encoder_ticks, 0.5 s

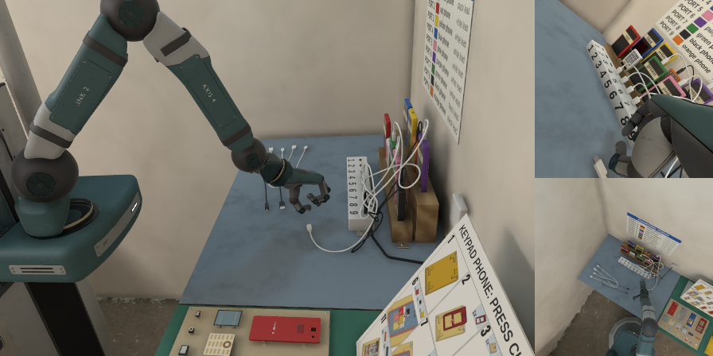R joints -24 35 123 -24 -8, 547 231 44, 19 -1 -98, 84 51 16, 4, tips 18 33 106, 18 61 108, 7 43 74. Torso joints 624. Base. Camera 611 -655 606, -17 87 -46, 99 13 -11
1771,2441,3446,1776,1952,4,18,33,106,18,61,108,7,43,74,624,0,0,2048

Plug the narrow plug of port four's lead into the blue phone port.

1836,2417,3483,1859,2192,4,18,33,107,17,61,108,6,43,74,624,0,0,2048
